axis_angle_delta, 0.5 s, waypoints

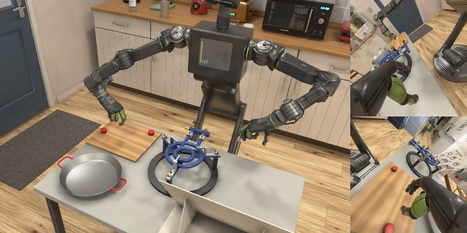R 466 -351 102, 1 0 -100, 4 100 0, 41, tips 15 20 124, 23 76 125, 6 76 125, -10 40 66, -21 40 59. L 396 299 166, -4 -1 -100, -1 100 -1, 66, tips 15 -6 124, 23 -87 125, 6 -87 125, -10 -40 66, -22 -39 60. Base. Camera 1490 394 967, -76 -33 -56, -41 91 3

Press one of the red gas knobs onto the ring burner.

right position: 1.1 -7.7 -2.7; rotation: -0.77 -0.61 -0.18 0.6; gripper: 4.4; thumb: 0.0 -0.2 0.0; index: 0.0 0.1 0.0; middle: 0.0 0.0 0.0; ring: 0.0 0.0 0.0; little: 0.0 -0.1 0.0
left position: 0.0 0.0 0.0; rotation: -0.47 0.87 -0.13 0.1; gripper: 6.6; thumb: 0.0 0.0 0.0; index: 0.0 0.0 0.0; middle: 0.0 -0.1 0.0; ring: 0.0 0.0 0.0; little: 0.1 0.0 0.0
base: 0.0 0.0 0.0
